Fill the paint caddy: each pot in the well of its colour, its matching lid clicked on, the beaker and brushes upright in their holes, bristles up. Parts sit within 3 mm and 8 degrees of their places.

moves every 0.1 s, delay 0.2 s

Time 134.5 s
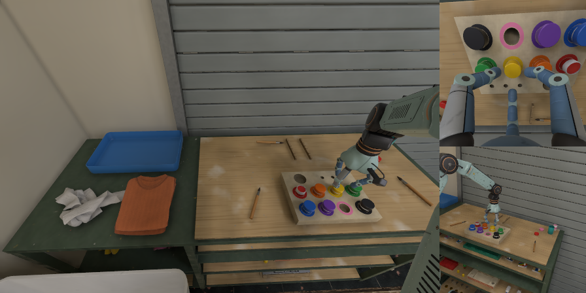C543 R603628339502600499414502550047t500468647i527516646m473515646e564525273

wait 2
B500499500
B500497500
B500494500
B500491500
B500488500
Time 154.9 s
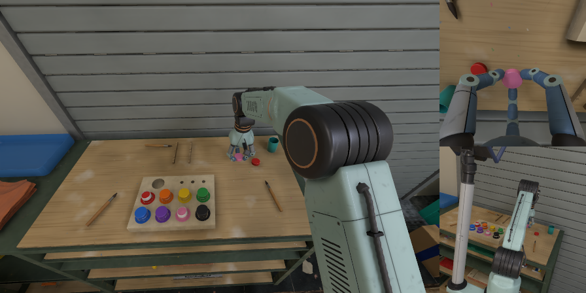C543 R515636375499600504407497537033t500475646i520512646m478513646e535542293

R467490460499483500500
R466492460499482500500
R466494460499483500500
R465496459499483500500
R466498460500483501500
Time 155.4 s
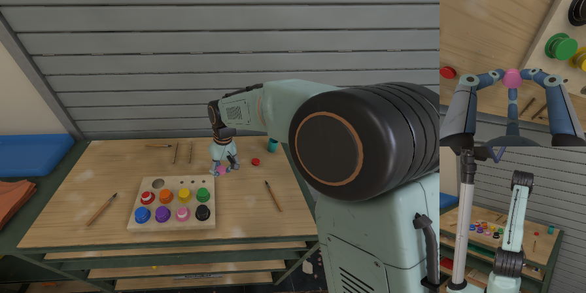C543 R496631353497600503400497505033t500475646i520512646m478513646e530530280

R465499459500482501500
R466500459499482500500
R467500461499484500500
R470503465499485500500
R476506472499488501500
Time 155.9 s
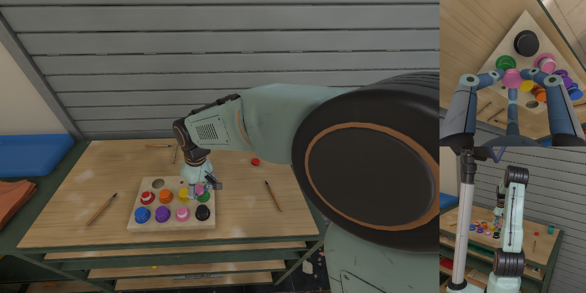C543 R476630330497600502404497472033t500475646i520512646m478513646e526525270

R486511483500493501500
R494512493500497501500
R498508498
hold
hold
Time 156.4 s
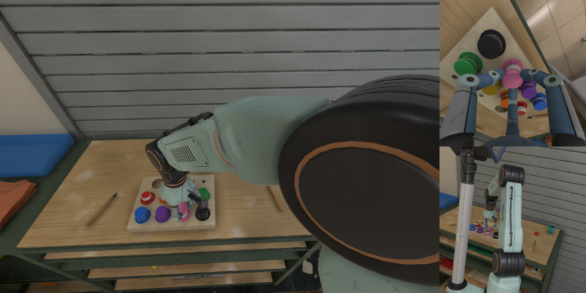C543 R466634317496600501411497455033t500475646i520512646m478513646e522524267

hold
R500500500500500499500
R500502500500500498500
R500504500
R500506500t500509496i491494496m510494496
R500509500t500517492i480488489m520488489
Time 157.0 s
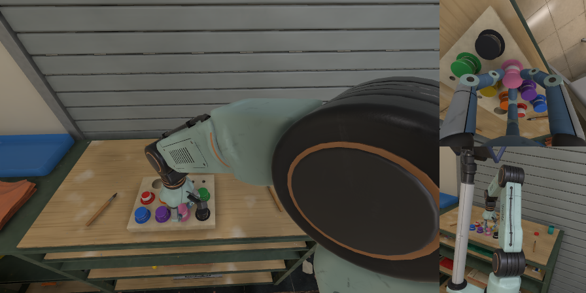C543 R465634317497600501411498455033t500475646i520512646m478513646e522525267

R500511500t500526486i470482479m530482480
R500514500t500527485i467481477m533480477
R500517500t500528484i466480476m534479476
R500516500t500530482i464479471m536478472
R500513500t500532481i462477469m538477470
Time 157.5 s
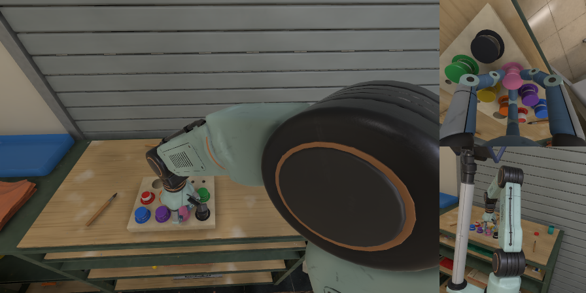C543 R465639318497600501411498455030t500477645i519511645m479513645e520526269

R500505500t500533479i460476465m540475466
R500497500t500532480i461477467m539476468
R500494501t500528484i465480474m535478474
R500491501t500525487i468482478m532480478
R500493500t500523489i471483481m529481481
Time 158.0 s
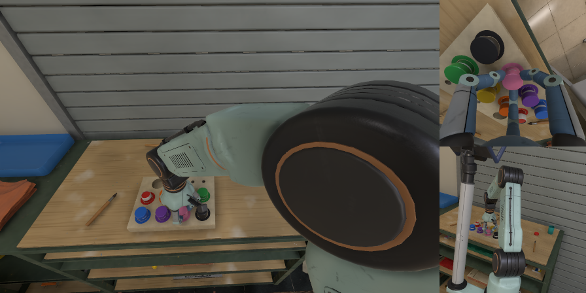C543 R466638317497600501411498455030t500478644i519511645m480513645e521526269

Rt500521490i473484483m527483483
Rt500520491i475485485m525484485
Rt500518492i477487487m523486487
R500501500t500514495i483490492m517490492
R500504500t500505498i494497498m506496498
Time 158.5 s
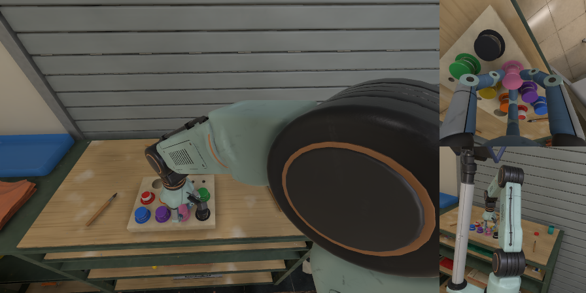C543 R466636318497600501411498455030t500477645i519511645m479513645e521525268

R500507500t500499500i500501500m499501500
R500505500t500497500i502502500m498502500
Rt500496499i503502499m497502499
R500499500
R500497500m498501500
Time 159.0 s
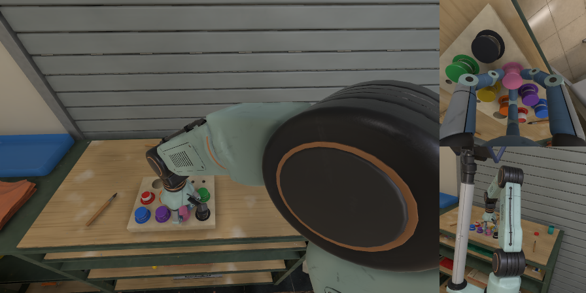C543 R466638317497600501411498455035t500474646i521513646m477514646e521526269

R501491501t500498501i504502501m498501501
R504485504t500497501i505502501m497501501
R515484513500502499500t500496501i505502501m497501501
R526487523500504499500
R534494531500504500500
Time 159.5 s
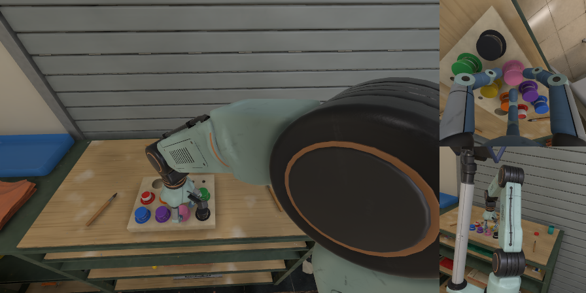C543 R466634318497600501411498455043t500470646i525515646m474516646e522525268

R539500536500505500500m499500500
R541503537499505499500
R541503537500505499500m499500500
R540504537500505499500
R540505536500505499500
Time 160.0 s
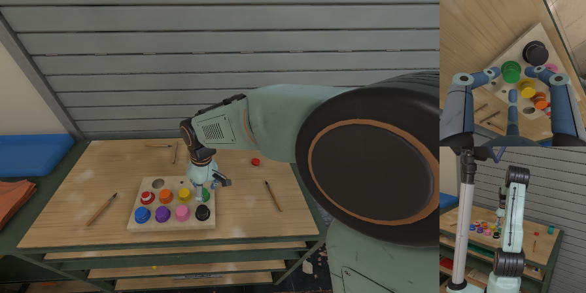C543 R485631335498600500407498463049t500467646i528516646m472516646e528526272

R541507536500505499500
R540507537501505499500
R541507537501505499500
R540507536501505499500
R541507537500505499500
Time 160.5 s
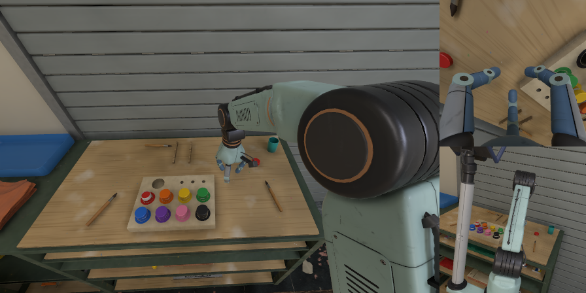C543 R507634355499600500404499472049t500467646i528516646m472516646e534531282

R540508536500505500500
R537508534501505500500
R533509531501505499500
R521512520
R510513509
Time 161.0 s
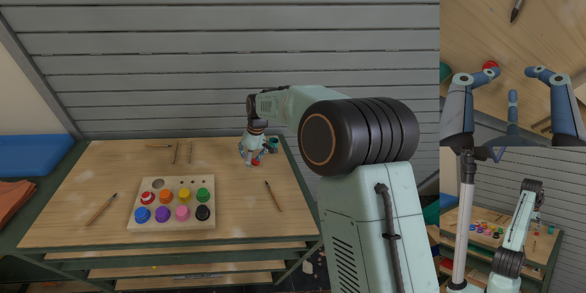C543 R529638374499600500402499481049t500467646i528516646m472516646e541543295

R503508502
R501503500
hold
R500500500500501500500
hold
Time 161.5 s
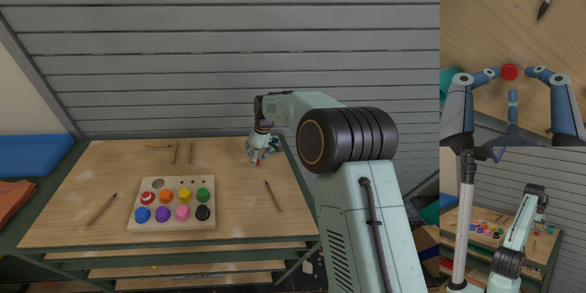C543 R536643380500600500401500483049t500467646i528516646m472516646e543548299

hold
R502506503
R503513506t500504500i496498500m504498500
R503516505
R501515502m504498500
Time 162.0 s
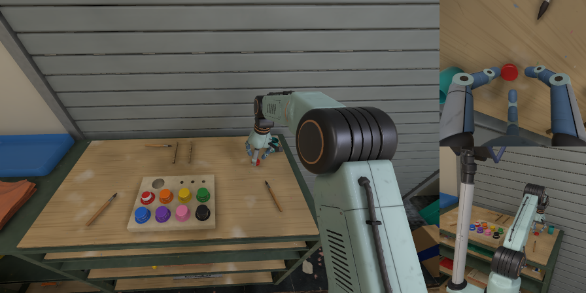C543 R536643380500600500401500484049t500467646i528516646m472516646e543549300

R500510500t500504500i496498500m504498500
Rm504498500
Rt500504500
Rt500502500i497498499m504498499
Rt500505498i492495497m508495497
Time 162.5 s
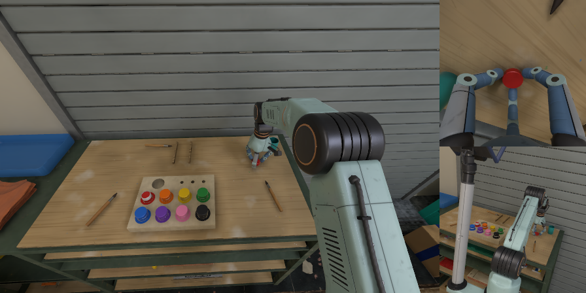C543 R537650382500600500401500484038t500473646i523513646m477514646e543552302

Rt500509497i487493495m512493495
R500498499t500511496i486492494m513492494
R498492499500501500500t500514494i483490491m517490491
R494486497i484490492m516491492
R481485491500503500500t500512495m515492493
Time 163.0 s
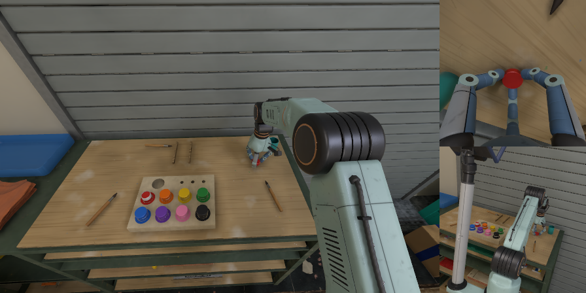C543 R537650382500600500401500484032t500475646i521512646m480512646e543552302

R467486484499506500500
R457488480499508500500t500512495m515491493
R453490478499508500500
R452491478499508500500
R452491478499508500500
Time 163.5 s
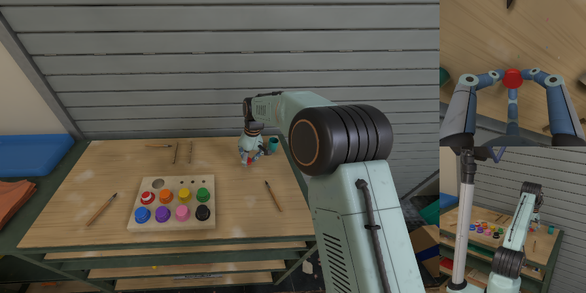C543 R524642376500600500400500493032t500476646i520512646m480512646e538546297

R452492477499508500500
R451491477500509500500
R451491477500509501500
R452491478499508501500
R452491478499508500500
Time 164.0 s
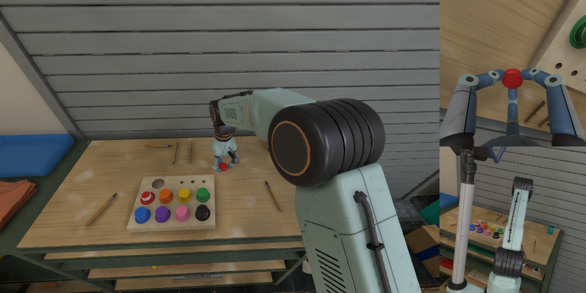C543 R497637363501600499400501509032t500476646i520512646m480512646e527540290

R452491478500508500500
R452491477500509500500i485489492m515492493
R453492477500509501500
R452495478500508501500
R451497477500508500500
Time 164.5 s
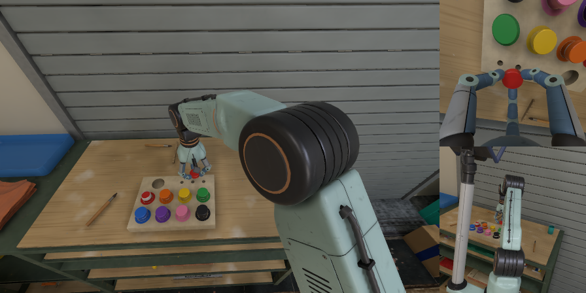C543 R470632351501600499403501525032t500476646i520512646m480512645e517539285

R451498477500509500500
R452499478500509501500
R455501479500508501500
R461504482500507501500
R475509488
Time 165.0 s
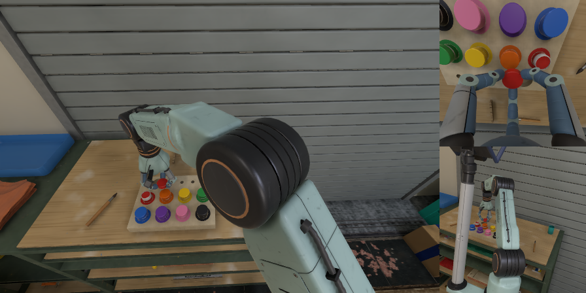C543 R444630338500600500409500540032t500476646i521512646m480512645e504544281

R489512495500502500500
R497508499
R499502500
hold
hold
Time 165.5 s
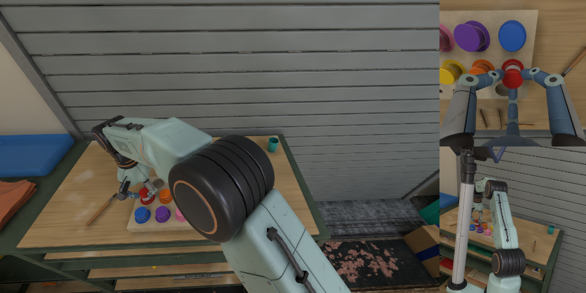C543 R432634333500600500412500547032t500476646i521512646m480512645e497549280

R500502500
R501503500
R501505500
R500506500t500516493i480487489m519489490
R500509500t500527485i468480477m531482478
R500511500t500532481i463477470m536479472
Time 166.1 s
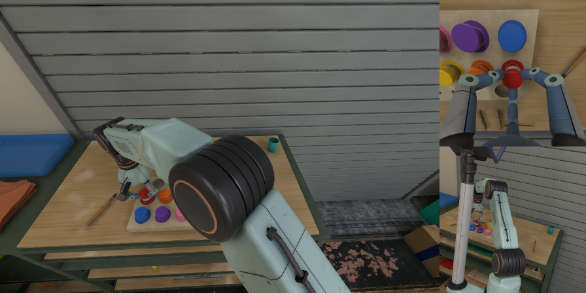C543 R432636333500600500412500547032t500476646i521512646m480512645e497549280

R500514500
R500518500500500499500t500532480i462477468m536478471
R500518500t500533479i460477466m538477467
R500515500t500534478i458476464m539476465
R500507500t500535477i458475462m540476463
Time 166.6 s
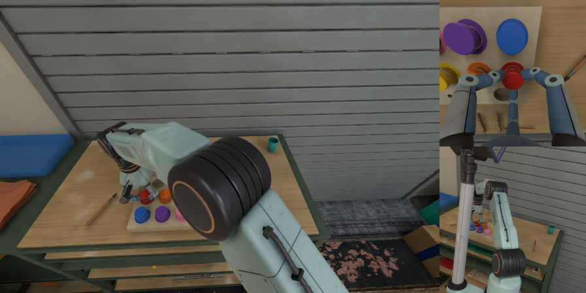C543 R431639333499600500412499547030t500477645i521512645m482512644e495551281

R500500500t500533479i459476465m539477466
R500496500t500530482i462477470m536478471
R500493500t500528485i465479474m533480475
R500493500t500526486i467480476m532481477
Rt500525488i468481478m530482479
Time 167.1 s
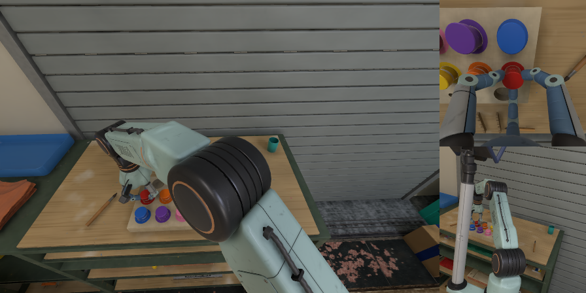C543 R432638333501600500412501547030t500477644i520512645m482512644e496550280

Rt500523488i470482480m529483481
Rt500522489i471483482m527484482
R500501500t500517492i478487488m521488488
R500504500t500506498i492495497m508496497
R500507500t500499500i501500500m499500500
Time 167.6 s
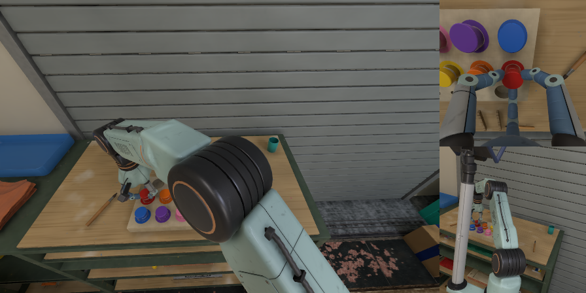C543 R432636333501600500412500547030t500476645i520512645m481511645e496550280

R500505500t500497500i502501500m498501500
Rt500496500i503502500m497502500
R500500500
R500498500
R500491500i502501500m497502500
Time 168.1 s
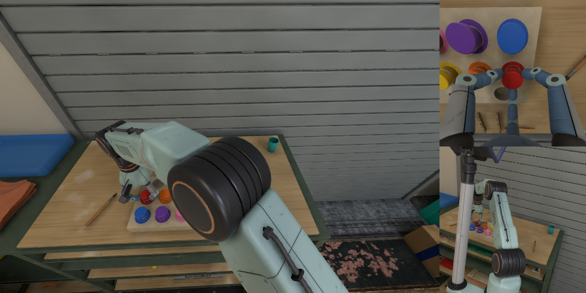C543 R432638333501600500412500547036t500473645i523513646m478512645e496550280

R502484501t500494501i507504501m492504501
R509474505t500492501i508504501m492505501
R519469510m493504501
R531476517
R541489523
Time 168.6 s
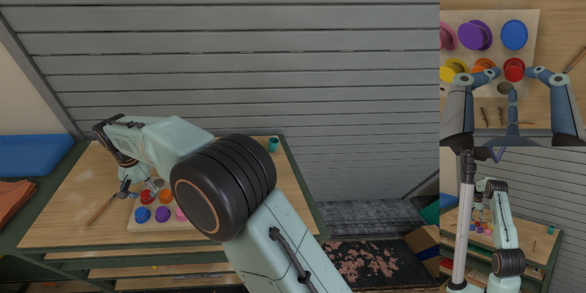C543 R434631334501600500412500547050t500466646i529517646m472517646e498548280

R546497525499501500500i501501500
R547500526t500499500
R546501526
R546502525500501499500
R546501525
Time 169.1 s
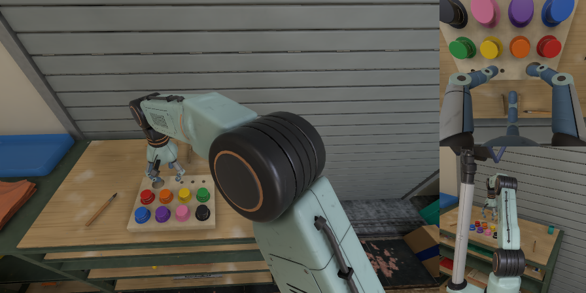C543 R455625346500600499412500548058t500463646i532519647m468519646e510541282

R547501525
R546501526
R546501526
R546501525
R546501525
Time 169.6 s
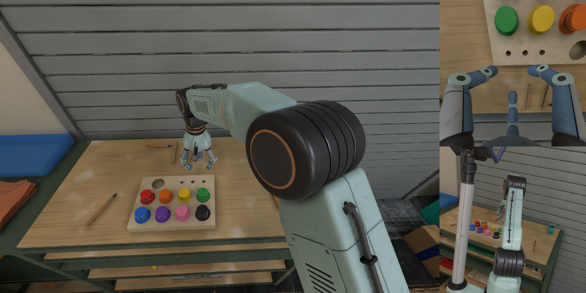C543 R480626359500600499413501549059t500462646i532519647m468519646e521540287

R547501525500500500500
R545501525
R546501525
R546501525
R546501525
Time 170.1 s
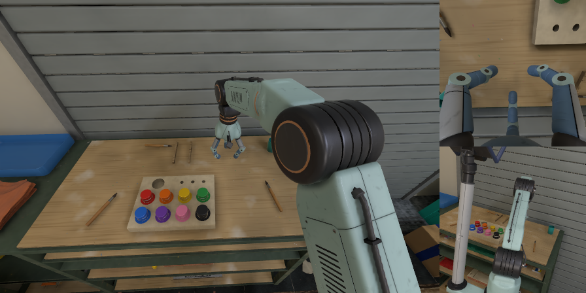C543 R506626373500600499413501548059t500462646i532519647m468519646e531543293

R546501525
R546501526501500500500
R546501526
R547501525501499500500
R545502525
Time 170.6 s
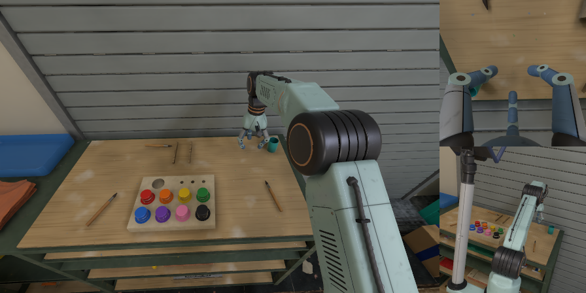C543 R531626387500600499412500548059t500462646i532519647m468519646e541552302

R542502524501500499500
R536504521501500499500
R523509513
R511513506
R503508502
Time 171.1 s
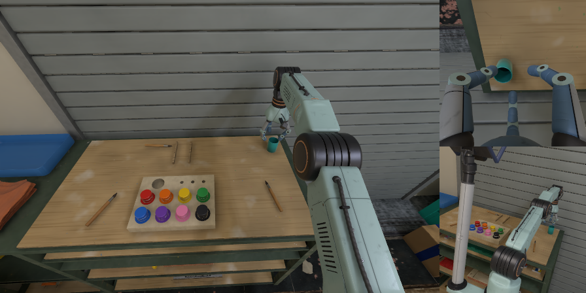C543 R555627399500600500412500548059t500462646i532519647m468519646e552574313

hold
hold
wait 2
R499500500
hold
hold
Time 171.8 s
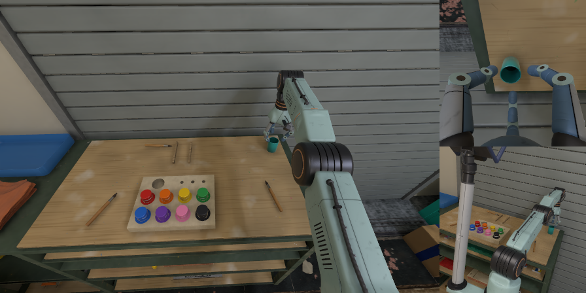C543 R558631401500600500412500548059t500462646i532519647m468519646e553580315

hold
R502509502502500500500
R503517504503500500500t500504500i496497500m504497500
R503519503
R502519502t500504500i496497500
R501512501501501500500t500504500i495498500m504498500
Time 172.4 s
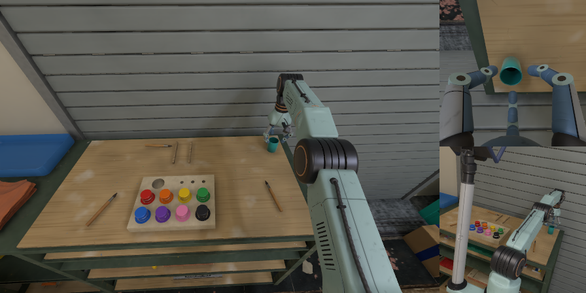C543 R558634402500600502412499548058t500463646i532519647m469518646e553576314

Rt500504500i495498500m504498500
Rt500504500i495498500m504498500
Rt500504500i496497500m504498500
Rt500500501i499499500m501500500
Rt500503499i495497498m505497498
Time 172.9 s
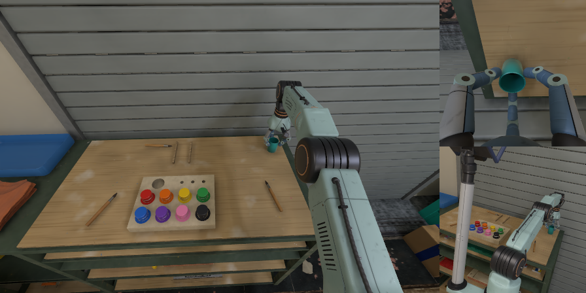C543 R559639402500600504412499548043t500470646i525515647m474515647e553575313

R500499500t500507497i490495496m509495496
R498493499t500509496i488494495m511493495
R493486497t500508497
R478486491500501500500
R464490484499502500500i490494496
R455493479499503500500
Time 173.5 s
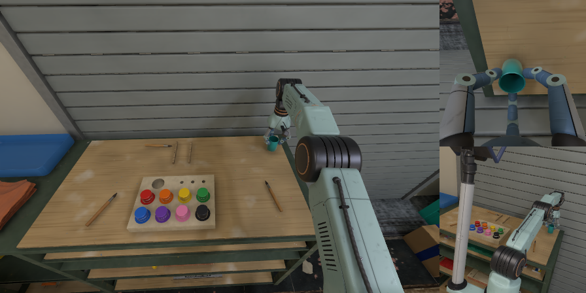C543 R558636402500600504412498548040t500471646i524514646m476514646e553573313

R450495478499504500500
R448496477499504500500
R449496478499503500500
R450496478500503500500
R450496477500503500500
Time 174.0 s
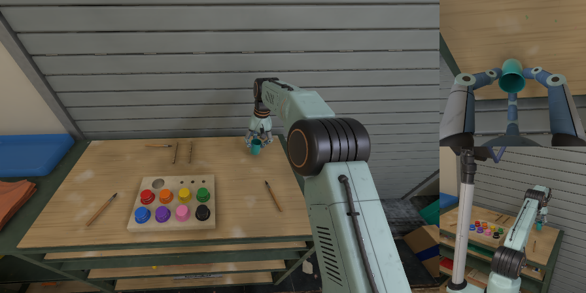C543 R533633391501600502415499553040t500471646i524514646m476514646e541556304

R449496477499503501500
R449496477499503501500
R449496477499503500500
R449496477500503500500
R450496478500503500500
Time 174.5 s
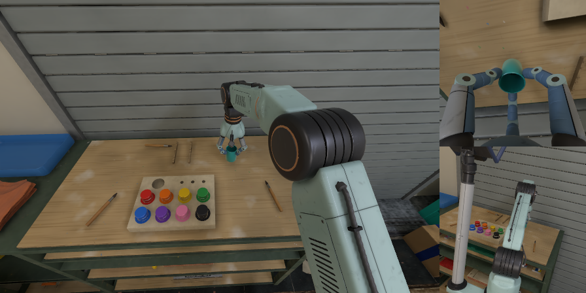C543 R506631379501600502419499558040t500471646i524514646m476514646e530548297

R450496478500503500500
R450497478500503501500
R449496477500503501500
R449496477500503500500
R450497478500503500500
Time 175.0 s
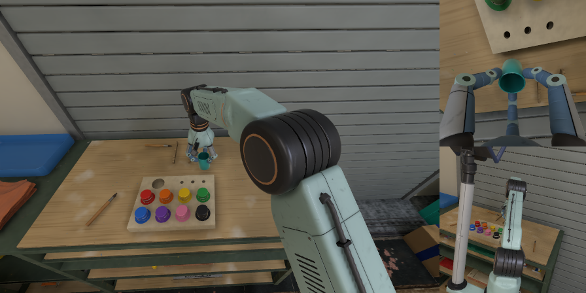C543 R478629367501600502422499563040t500471646i524514646m476514646e518546291

R449497478500503501500
R450496477501503501500
R453497478
R459500482500502501500
R472507488500502501500
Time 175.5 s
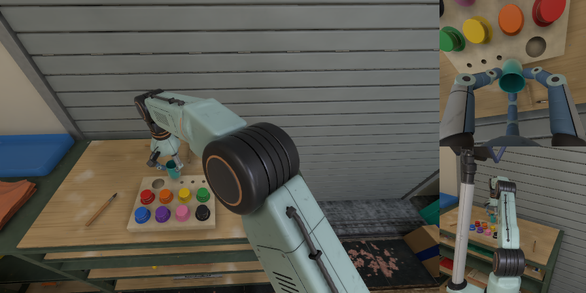C543 R450627354501600503426499567040t500471646i524514646m476514646e505550287

R486511494
R496507498
R500503500
hold
hold
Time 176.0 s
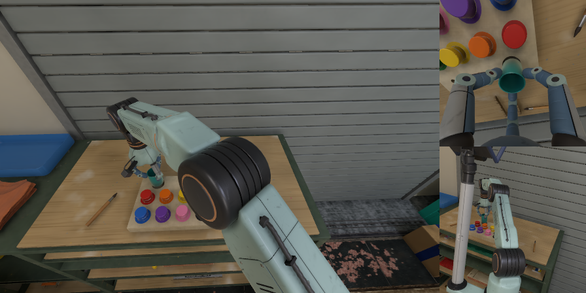C543 R437629348501600504428498569040t500471646i524514646m476514646e498554285

hold
hold
R500502500
R500504499499500500500
R500506499
R500507500
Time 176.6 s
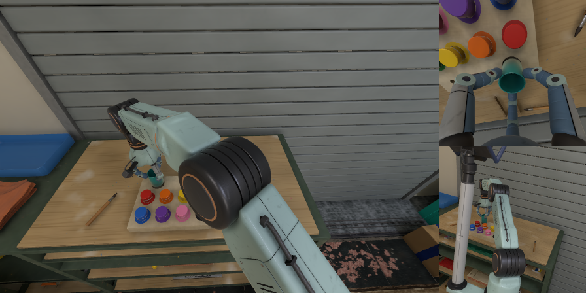C543 R437630349500600504428498569040t500471646i524514646m476514646e498554286

R500510500
R500512500t500506498i492495497m507496498
R500512500t500502499i498498499m503499499
R499513499t500499500i502501501m500501500
Rt500496500i505502501m500501499
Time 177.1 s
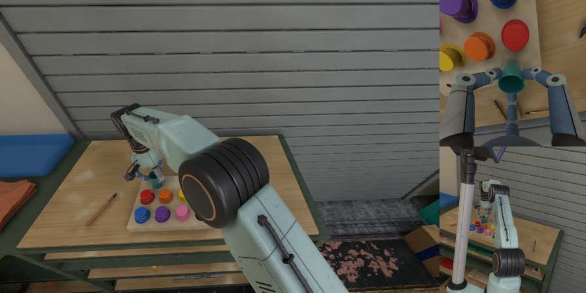C543 R437634349500600503428498569041t500471646i522514645m474514646e497556286

R499503499t500495500i506504501m498501499
Rt500494501i507504501m497502500
Rt500496501m497503501
Rt500499500
Rm499501500
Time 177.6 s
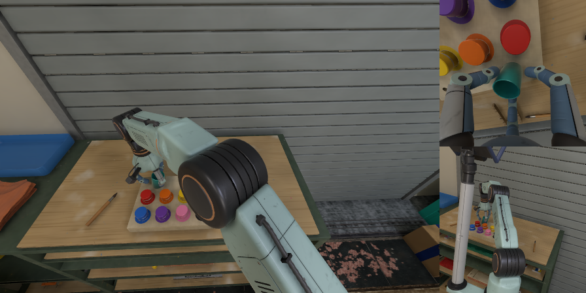C543 R437637348500600503428498569051t500465646i528516646m471516646e497556287

hold
hold
R500493500t500500501
R500486500
R500482500
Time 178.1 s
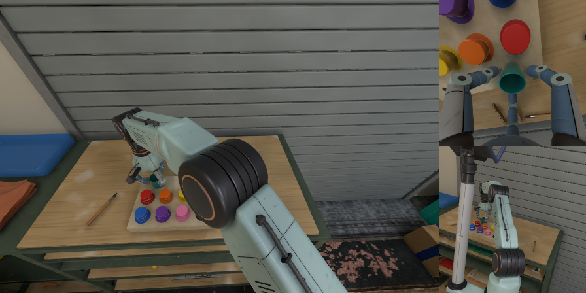C543 R437637348500600503428498569055t500465646i531518647m469518646e497556287

R500484500
R500490500
R500497500
hold
hold
